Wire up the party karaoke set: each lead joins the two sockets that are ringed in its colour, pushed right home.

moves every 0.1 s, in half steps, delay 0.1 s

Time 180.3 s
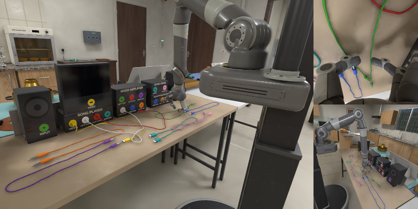C519 R538607530504596528441479578026t500475658i530623658m500524660r470617663e532446483

hold
Rr500504496
Rr500502498
R500498500r500502498
R500490500r500503497
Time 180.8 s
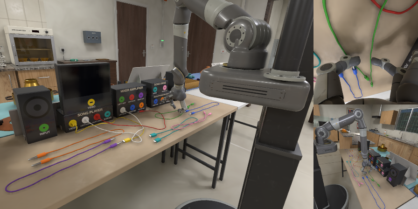C519 R538607530504596528441479578027t500474658i530625657m500524660r470623659e532446483

R500482498
R502476496
R510466497500500498500
R524448505502500494500
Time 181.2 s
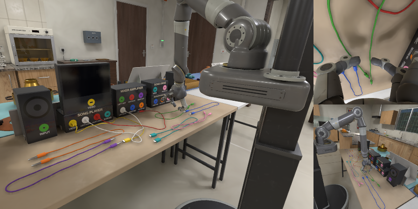C519 R538602530504596528441479578027t500474658i530625657m500524660r470623659e533442481

R537436516504498492500
R550436531503498488500
R559446545503498486500
R557458559505496486500
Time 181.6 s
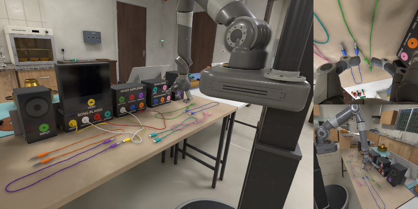C519 R548589535510595531438482576027t500474658i530625657m500524660r470623659e535434475

R560470565505496486500
R558482571505498486500
R554496573505498486500
R551508577505498486500
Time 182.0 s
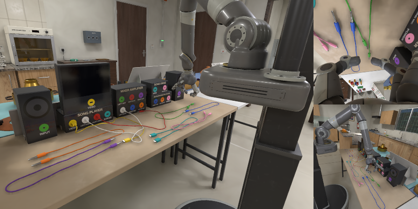C519 R561583550519592534434486574027t500474658i530625657m500524660r470623659e536434476

R545522578507498486500
R538540572507498486500
R528550563505498486500
R513552543505498490500
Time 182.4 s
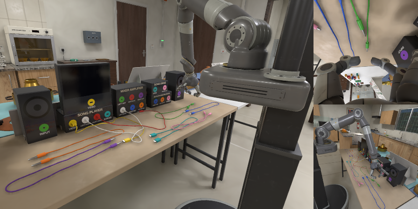C519 R571589566528588538432491573027t500474658i530625657m500524660r470623659e534446484

R503544524
R498530508
R500516502
hold
